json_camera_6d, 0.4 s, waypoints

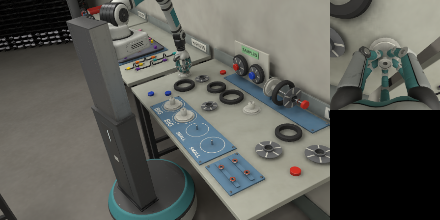R 135 -286 2143, 17 83 52, -8 -52 85, 27, tips 0 -22 146, 21 -7 146, 12 18 146, -12 17 145, -20 -6 146. Base. Camera 957, -17 -83 -53
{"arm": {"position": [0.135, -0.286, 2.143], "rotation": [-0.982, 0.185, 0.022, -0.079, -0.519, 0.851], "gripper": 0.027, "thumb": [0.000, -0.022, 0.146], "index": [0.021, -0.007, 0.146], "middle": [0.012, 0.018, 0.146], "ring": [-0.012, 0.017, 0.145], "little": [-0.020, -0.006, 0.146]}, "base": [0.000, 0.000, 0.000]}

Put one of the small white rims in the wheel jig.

{"arm": {"position": [0.129, -0.300, 2.086], "rotation": [-0.978, 0.207, -0.013, -0.119, -0.510, 0.852], "gripper": 0.012, "thumb": [0.000, -0.003, 0.136], "index": [-0.003, 0.001, 0.131], "middle": [-0.004, -0.005, 0.130], "ring": [0.003, -0.003, 0.130], "little": [0.004, 0.002, 0.130]}, "base": [0.000, 0.000, 0.000]}
